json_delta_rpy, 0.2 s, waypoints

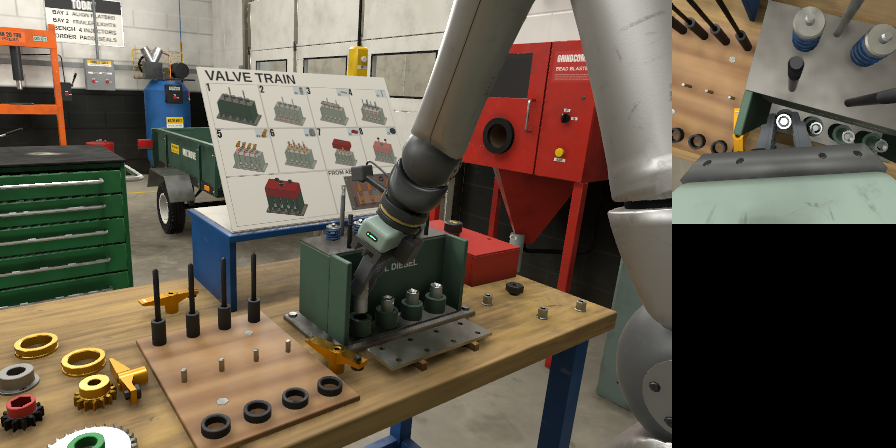R 502 -66 86, 40 15 -91, 34 -94 0, 20. Base. Camera -55 367 366, 80 -54 -26, -55 -83 4

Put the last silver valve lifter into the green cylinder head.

{"arm": {"position": {"x": -0.3, "y": 0.2, "z": -1.0}, "grip": 0.00}, "base": {"forward": 0.0, "left": -0.1, "turn_left": 0.0}}
